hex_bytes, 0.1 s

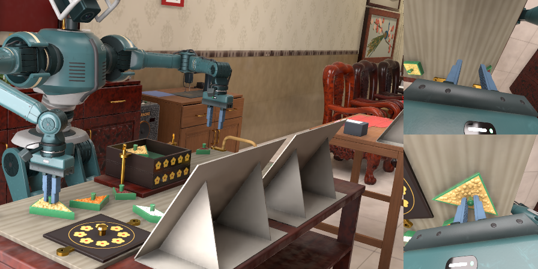R -359 517 1376, 1 100 0, -92 0 40, 14. L 88 404 2006, -1 100 0, -83 -1 56, 40. Base. Camera 1406, 2 22 98, 100 -9 0

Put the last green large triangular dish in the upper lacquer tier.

7FF7FF78D800800800FF6800800800800800800A34800800800
